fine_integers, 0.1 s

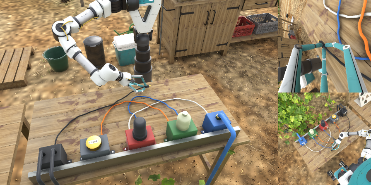R 428 -110 805, -12 73 -67, 11 -66 -74, 11, tips 0 -16 198, 9 3 198, -10 3 198. Base. Camera 1380 -362 1705, -70 16 -69, 24 97 -1
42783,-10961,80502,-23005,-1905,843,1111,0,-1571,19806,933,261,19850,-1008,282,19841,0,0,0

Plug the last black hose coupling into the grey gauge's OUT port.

45444,-15832,83091,-23004,-1840,818,0,0,-1239,19709,-144,-192,19410,5,-96,19455,8,2,0
